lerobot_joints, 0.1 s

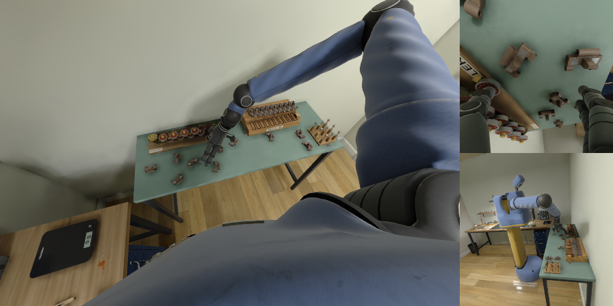R joints 96 41 -124 124 -32 -10 5, 606 -37 849, 10 49 -87, -93 36 10, 152, tips 0 -91 177, 15 90 178, -15 89 178. Torso joints 731. Base. Head -16 57. Camera 123 -25 1533, 52 -15 -84, -27 -96 0
{"j1.pos": 96.2, "j2.pos": 41.2, "j3.pos": -124.0, "j4.pos": 123.9, "j5.pos": -31.7, "j6.pos": -10.3, "j7.pos": 4.6, "grip.pos": 100, "thumb_x.pos": 0.0, "thumb_y.pos": -90.8, "thumb_z.pos": 176.6, "index_x.pos": 15.2, "index_y.pos": 89.6, "index_z.pos": 178.4, "middle_x.pos": -15.2, "middle_y.pos": 89.3, "middle_z.pos": 178.4, "t1.pos": 730.6, "forward.pos": 0.0, "left.pos": 0.0, "turn_left.pos": 0.0, "pan.pos": -15.9, "tilt.pos": 57.0}

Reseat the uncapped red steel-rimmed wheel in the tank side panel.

{"j1.pos": 95.7, "j2.pos": 40.4, "j3.pos": -123.6, "j4.pos": 123.6, "j5.pos": -31.8, "j6.pos": -9.9, "j7.pos": 5.4, "grip.pos": 100, "thumb_x.pos": 0.0, "thumb_y.pos": -89.1, "thumb_z.pos": 177.1, "index_x.pos": 15.2, "index_y.pos": 90.0, "index_z.pos": 177.6, "middle_x.pos": -15.2, "middle_y.pos": 89.2, "middle_z.pos": 178.4, "t1.pos": 730.5, "forward.pos": 0.0, "left.pos": 0.0, "turn_left.pos": 0.0, "pan.pos": -15.9, "tilt.pos": 57.0}
